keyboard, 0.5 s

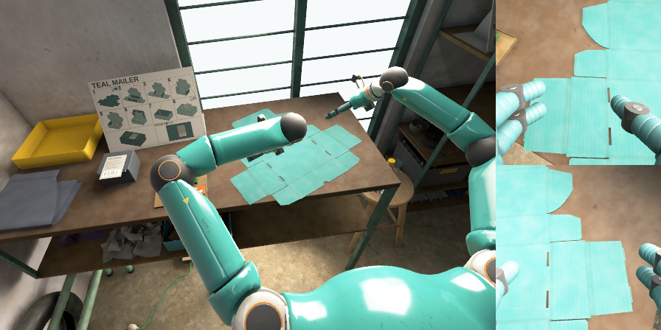R 309 578 809, -33 78 54, 86 0 52, 111, tips 0 -65 146, 12 63 147, -12 63 147. L -1 582 621, -34 78 53, 85 1 53, 60, tips 0 39 145, 12 -38 146, -12 -38 146. Base. Camera 1562, -5 72 69, 100 7 0

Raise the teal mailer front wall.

R> a34 f52 w50 i7 q1 j4 x30 thumb 0 10 0 index 0 -18 0 middle 0 -18 0 L> a30 f50 w50 i7 j4
